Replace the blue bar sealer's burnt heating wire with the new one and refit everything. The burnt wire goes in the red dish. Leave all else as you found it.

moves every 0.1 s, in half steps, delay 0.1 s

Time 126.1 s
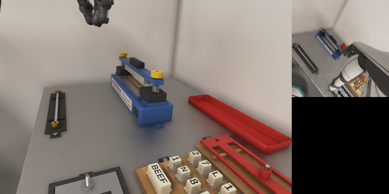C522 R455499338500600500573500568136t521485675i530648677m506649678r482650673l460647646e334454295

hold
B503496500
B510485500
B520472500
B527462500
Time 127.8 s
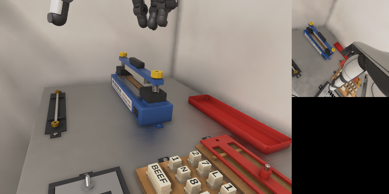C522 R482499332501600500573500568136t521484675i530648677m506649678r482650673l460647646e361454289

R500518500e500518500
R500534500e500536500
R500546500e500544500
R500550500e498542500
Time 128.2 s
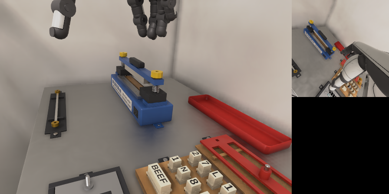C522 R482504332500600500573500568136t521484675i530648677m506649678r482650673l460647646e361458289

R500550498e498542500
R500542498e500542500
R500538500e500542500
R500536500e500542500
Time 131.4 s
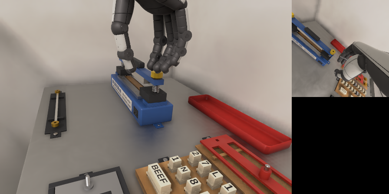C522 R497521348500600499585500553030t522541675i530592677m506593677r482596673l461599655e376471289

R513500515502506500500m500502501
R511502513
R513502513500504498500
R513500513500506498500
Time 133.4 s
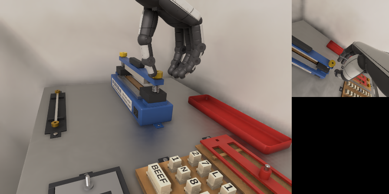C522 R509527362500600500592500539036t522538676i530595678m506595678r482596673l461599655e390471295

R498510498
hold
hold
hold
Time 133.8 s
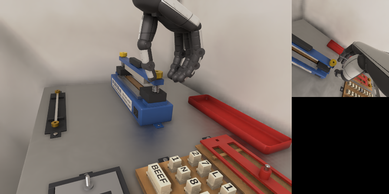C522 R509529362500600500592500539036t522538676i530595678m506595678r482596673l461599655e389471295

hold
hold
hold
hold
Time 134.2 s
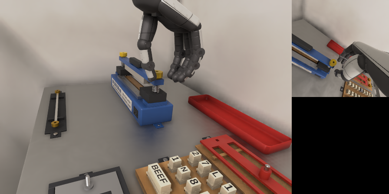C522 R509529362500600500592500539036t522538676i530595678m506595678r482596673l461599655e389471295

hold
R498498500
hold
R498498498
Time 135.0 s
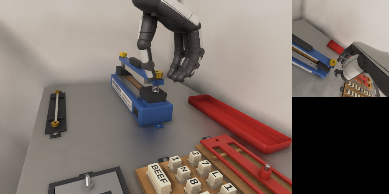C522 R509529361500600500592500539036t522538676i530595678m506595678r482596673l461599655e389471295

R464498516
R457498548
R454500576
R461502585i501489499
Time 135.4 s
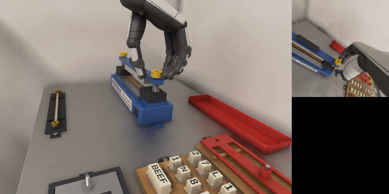C522 R502529367501600500592499538042t522538676i529605679m505598679r482596673l461599655e386471293

R507504553i500490498m501492498
R558504502i500498499m501490497
R570502449i500501500m500498499
R545498418
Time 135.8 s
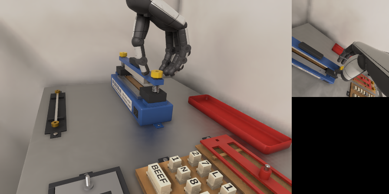C522 R507530374500600499592500539035t523537676i530593677m506594677r482596673l461599655e392471298

R500496418t495504500m500501501
R465498444t495508499
R446498501t499502500
R449498551
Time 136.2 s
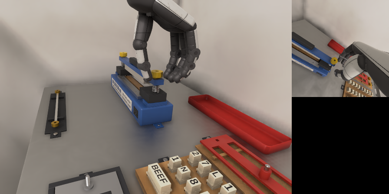C522 R505529361500600501592499539035t521538677i530595678m506595678r482596673l461599655e387471294

R457500582
R467502587i502486498
R511504551i500488498m502491498
R558504502i500498500m501490497
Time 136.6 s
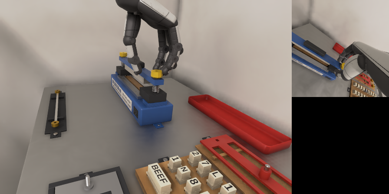C522 R500529375501600499592499539037t521538677i530595678m506598679r481601674l461599655e387471294

R567502451i500501500m500498499
R544498420
R502496418i500502500m500501500
R463498444t495507498m500501500
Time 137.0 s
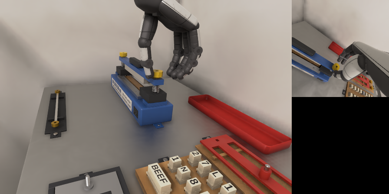C522 R510529365500600500592500539038t522535677i530594678m506594678r482596673l461599655e392471297

R446498501t499502499
R451498551
R457502584t501499500i501495499
R467502589i501486498
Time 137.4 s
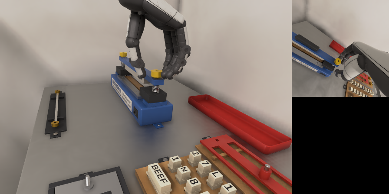C522 R502529367502600500592499538043t520539676i530607679m505598678r482596673l461599655e385471293

R511504551i500489498
R556504502i500498500m501491498
R567502451i500501501m500498500
R544498420m500500501
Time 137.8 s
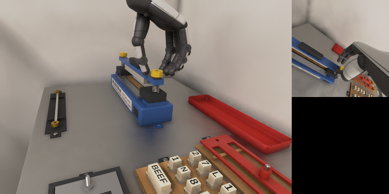C522 R507529374500600499592500539035t522537676i530593677m506594678r482596673l461599655e392471298

R502496420t496504500i500501500m499501500
R463496446t496508500
R446496501t499502500
R451496551
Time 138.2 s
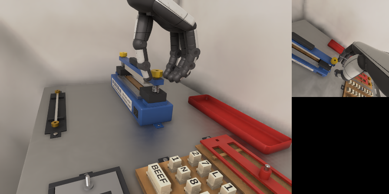C522 R505529361500600501592499539036t521538677i530596678m505595678r482596673l461599655e387471294

R457502582
R465502589t501499500i501486498
R511504551i500490498
R555502510i500499500m502490498
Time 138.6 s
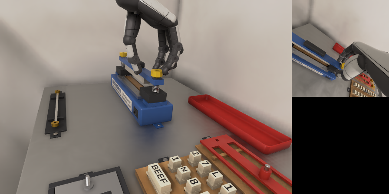C522 R500529375501600499592499539037t521538677i530594678m505599678r481601674l461599655e387471294

R553500491m501498500
Ri500502501
Ri500501500m500501500
Rt499501500
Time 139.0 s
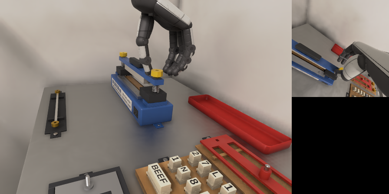C522 R507529375500600500592500539036t522537677i530594678m506594678r482596673l461599655e394471299

R503498492
R516498457
R524500422
R498500417t492504499
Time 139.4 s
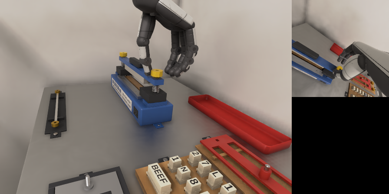C522 R509529370500600500592500539042t528531678i530595678m506595678r482596673l461599655e393471298

R465498444t493509498
R446496501t499502499
R449498551t501500500
R455502582
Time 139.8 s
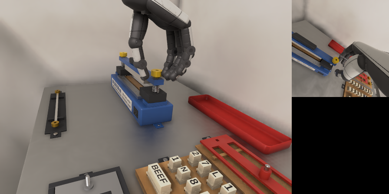C522 R503528362502600500592498538039t520539676i529603679m506595678r482596673l461599655e385471293

R465502587i501486498
R511504553i499489498
R558504506i500498500m501489497
R569502451i500502500m500497499
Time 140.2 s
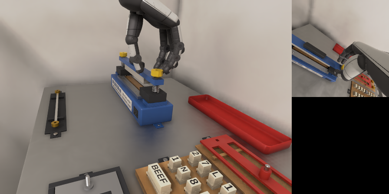C522 R503529376501600499592500539035t521538676i530592677m506596678r482597673l461599655e389471296

R545498418m499500500
R500496418
R463498446t496508499m500502501
R445498502t500502500
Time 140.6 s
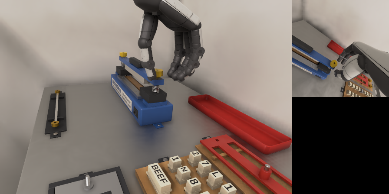C522 R508529362500600500592500539036t521537677i530595678m505594677r482596673l461599655e390471296

R451498551
R455500582t501499500
R465502587i501486499
R511504551i500489499m502490498
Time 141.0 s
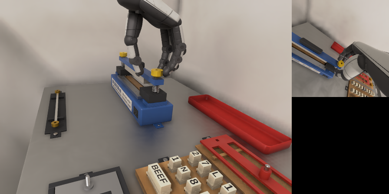C522 R500528372501600500592499538042t521538677i530598678m505606680r482596673l461599655e386471293

R558504504i500498500m501490497
R567502453i500501500m500497499
R544498420i500503500m500501500
R500496420t495504499
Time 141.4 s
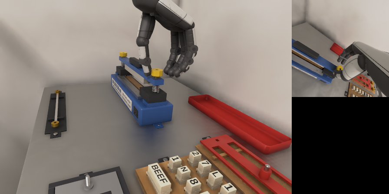C522 R509529370499600500592501539042t527531678i530594678m506594677r482596673l461599655e393471298

R463498446t495508498
R445498502t499502499
R450498553t500501500
R455500584
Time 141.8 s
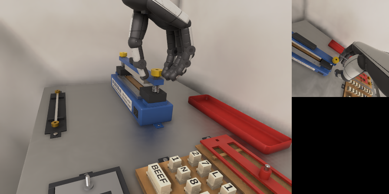C522 R503528363501600500592499538040t520538676i529604679m506595678r482596673l461599655e385471293

R467502585i501486498
R511504551i500490498m501490498
R558504500t501499500i500498500m500490498
R569502451i500501500m500498499
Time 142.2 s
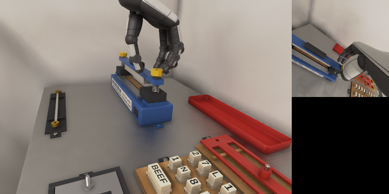C522 R503528376501600499592500539035t521538676i530593677m506595678r482597673l461599655e389471296

R546498424i500502501m500501500
R510496445
R479498490t498508499
R470498521t499502500
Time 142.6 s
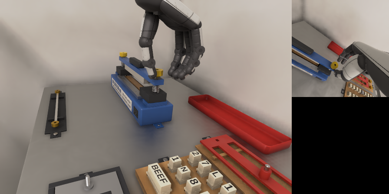C522 R509528365500600500592500539037t522537676i530595678m506595678r482596673l461599655e391471297

R479498528t500501500
R492500517
hold
hold
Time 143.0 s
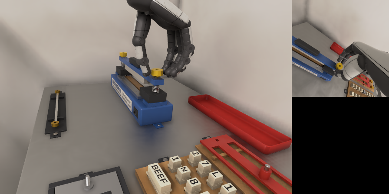C522 R506528370500600500592500539035t521538676i530595678m506595678r482596673l461599655e390471296

hold
hold
hold
hold
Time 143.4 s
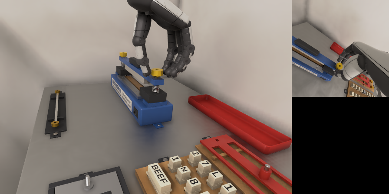C522 R506528369500600500592500539035t521538676i530595678m506595678r482596673l461599655e390471296

Rt500504500i500494500m500495500r500495500l500495500
hold
Rt500504500i500494500m500495500r500495500l500495500
Rt500504500i500494500m500495500r500495500l500494500
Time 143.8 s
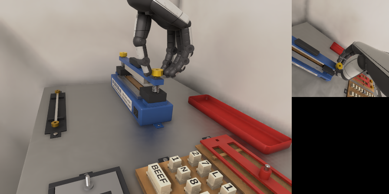C522 R506528369500600500592500539028t522541676i530590678m506591678r482591673l461594655e390471296

Rt500499500i500497500m500495500r500495500l500494500
Ri500499499m500495500r500495500l500494500
Rt500504499i499496499m500500499r500494500l501495500
Rt501512497i499493498m500500499
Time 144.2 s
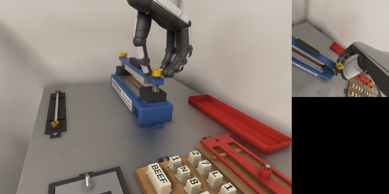C522 R506528370500600500592500539025t521540677i530588678m506586678r482585673l460587655e390471296

Rt501514497i499492498m500500499l500498500
Rm500498499
R500498498500494500500t500511498
R500498500500484500500
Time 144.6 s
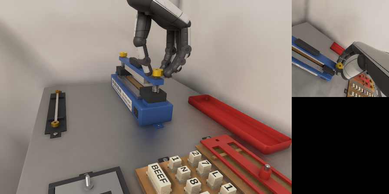C522 R506528370500600500592500539022t522544676i530587678m506588677r482582673l461585655e390471296

R500498500500476500500t500511497i500492498m500497499
R500498500502474500500t501513496i500491497
R502498500502474500500t501515496
R502498500500474500500t501516496i499491497m501496499
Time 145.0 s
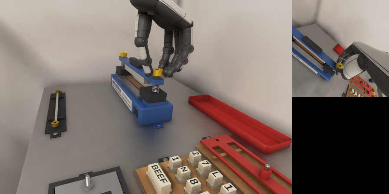C522 R505528370500600500584500555022t521543676i530586678m505587677r482582673l461585655e391471296

R502496500500480500500
R502494500m500497499
R502492500
R502490500
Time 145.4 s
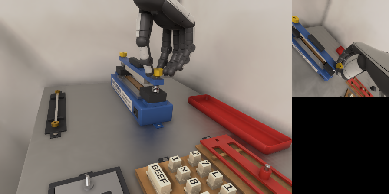C522 R505528370500600500577501564022t521543676i530585678m506587678r482582673l461585655e392471297

R502488498
R500484498
R500480500
R500480500
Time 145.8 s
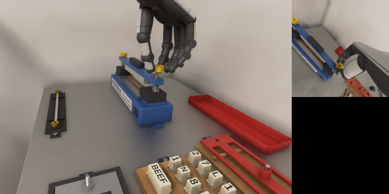C522 R506525370500600500577500564021t521544676i530586678m505588678r482582673l461585655e392471297

R500484500
R498492498
hold
hold
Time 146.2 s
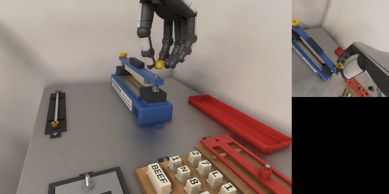C522 R506523370500600500577500564021t521544676i530586678m505588678r482582673l461585655e393471297

hold
hold
hold
hold
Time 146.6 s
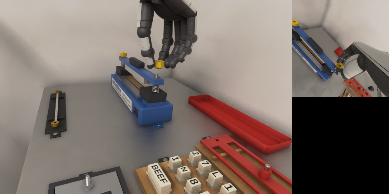C522 R506523370500600500577500564021t521544676i530586678m505588678r482582673l461585655e393471297

R475498493
R449498487
R419498488
R404502498500502500500
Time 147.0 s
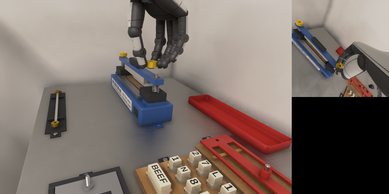C522 R499523368500600500577500564021t521544676i530586678m505588678r482582673l461585655e388471295

R405508525500506500500
R411516549500510502500
R417522566498512502500
R422524571500510502500
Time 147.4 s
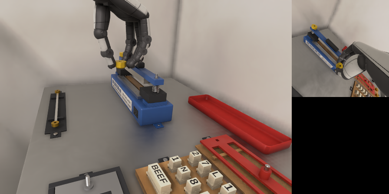C522 R478526375500600500581499559021t521544676i530586678m505588678r482582673l461585655e376472286

R422522575500510502500
R424522573500512502500t502514496m501495498
R424524573502512502500
R426524571502510502500
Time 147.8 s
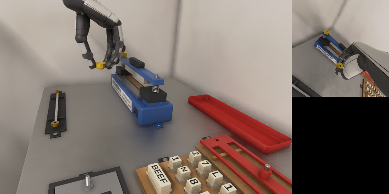C522 R461531392501600500586500551021t521544676i530586678m505588678r482582673l461585655e379472283

R424522571500510502500
R424524573500512500500
R424530573502512500500
R433538564502510502500
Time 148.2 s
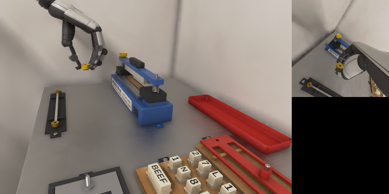C522 R445536408501600499590499543021t521544676i530586678m506588678r482582673l461585655e384471289

R449562547502506502500
R469584527502504502500
R489588509
R498574500
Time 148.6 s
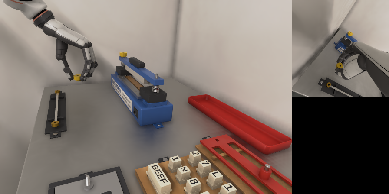C522 R435551417501600500592499539021t521544676i530586678m506588678r482582673l461585655e386471299

R502554496
R502534496
R502516496
hold
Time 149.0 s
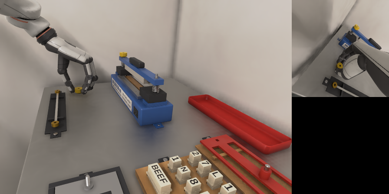C522 R435562417500600500592500539021t521544676i530586678m506588678r482582673l461585655e387471301

hold
Rt501507498i500496499m500498499
Rt499500500i500499500m500499500
Rt500499500i500501500m500501500r500501500l500501500
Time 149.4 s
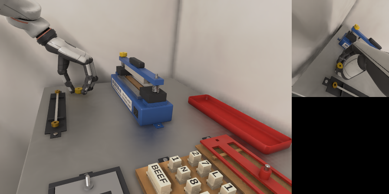C522 R435562417500600500592500539022t521544676i530586678m505588678r482582673l461585655e387471301

R500500498t500499500i500502500m500502500r500502500l500502500
Rt500498500i500503500m500503500r500503500l500503500
Rt500497500i500503500m500503500r500504500l500504500
Rt500494500i499508500m500506500r500510500l500510500
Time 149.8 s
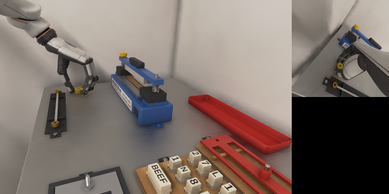C522 R435562417500600500592500539026t521542676i530588678m505590678r482584673l461587655e387471301

Rt500494500i499509500m500504500r500511500l500511500
Rt501494500i499508500
Ri500505500r500504500
R500486498
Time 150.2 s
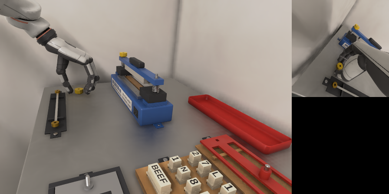C522 R435562417500600500592500539039t521535676i529597678m505595678r482595673l461598655e387471301

R500464498t500501500i500501500
R506436501500496500500t500506500i500498500m500499500
R518416506500490500500t500512498i500494499m500497499
R529404511500484500500t499502500i500497500m500501500
